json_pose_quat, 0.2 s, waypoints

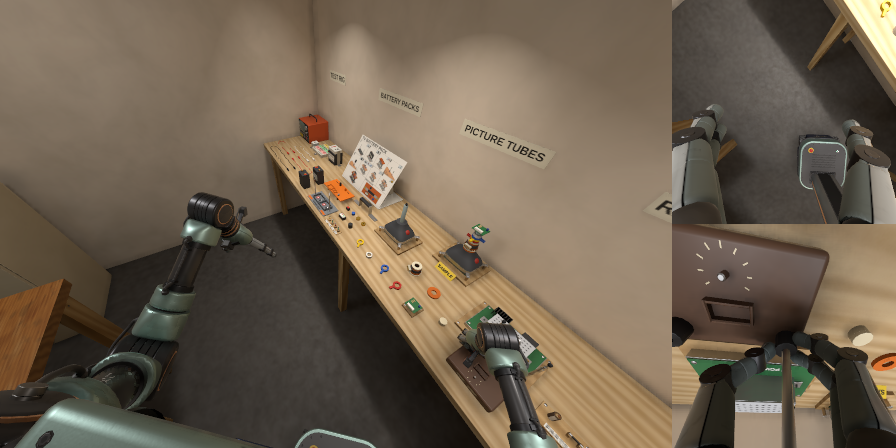R 471 -380 54, 26 -22 -94, 63 78 0, 15, tips 0 -16 144, 12 17 146, -12 15 145. L 538 366 303, 31 2 -95, -1 -100 -3, 126, tips 0 75 145, 12 -74 147, -12 -74 147. Base. Head 11 43. Camera 134 15 853, 71 13 -69, 18 -98 0
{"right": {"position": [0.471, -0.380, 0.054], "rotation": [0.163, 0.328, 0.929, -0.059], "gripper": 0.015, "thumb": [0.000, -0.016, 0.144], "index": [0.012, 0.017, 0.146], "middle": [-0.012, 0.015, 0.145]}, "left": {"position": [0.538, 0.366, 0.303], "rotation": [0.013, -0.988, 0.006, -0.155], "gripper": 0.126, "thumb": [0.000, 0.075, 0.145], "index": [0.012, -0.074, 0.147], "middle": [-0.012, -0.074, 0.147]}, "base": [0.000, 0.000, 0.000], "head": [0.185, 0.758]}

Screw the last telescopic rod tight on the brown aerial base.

{"right": {"position": [0.471, -0.378, 0.054], "rotation": [0.145, 0.527, 0.832, -0.094], "gripper": 0.000, "thumb": [0.000, -0.002, 0.138], "index": [0.012, 0.003, 0.141], "middle": [-0.012, 0.003, 0.141]}}
